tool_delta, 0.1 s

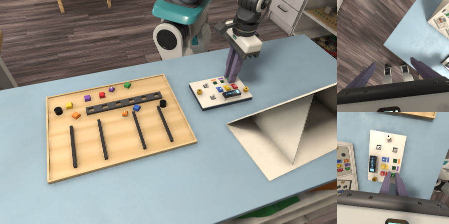R 218 520 604, 0 100 0, -32 0 95, 15. L 520 319 902, 0 100 0, -41 0 -91, 128. Base. Camera 552, 2 76 65, 100 -3 0

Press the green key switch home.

R500500500500500500492 B500500500
